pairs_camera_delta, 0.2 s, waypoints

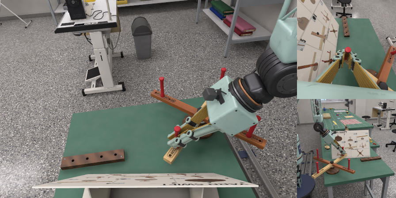R 87 127 607, -58 55 60, 10 -68 72, 12. Camera 623, -5 -73 -68

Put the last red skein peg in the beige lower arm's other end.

position x=+1 y=+7 z=+7 rotation rx=+0.2 ry=+0.3 rz=-0.3 grip=-5
